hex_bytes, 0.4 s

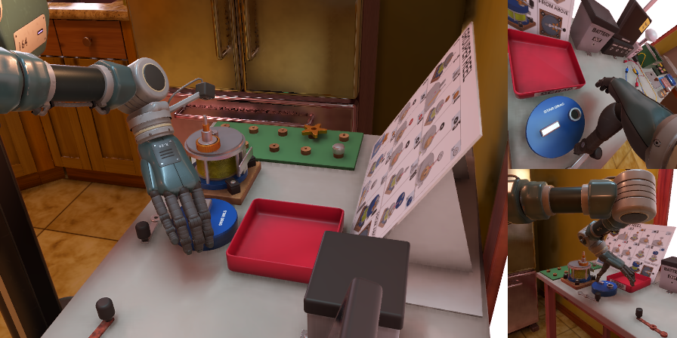R -134 492 663, 1 100 0, 45 0 -89, 96, tips 15 -24 116, 21 118 117, 4 117 118, -13 118 115, -28 115 94. Base. Camera 554, -3 52 85, 100 6 0

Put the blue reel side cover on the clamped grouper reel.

9AF65F82D808802919000800800800800800800800800800800800800800800800800800800
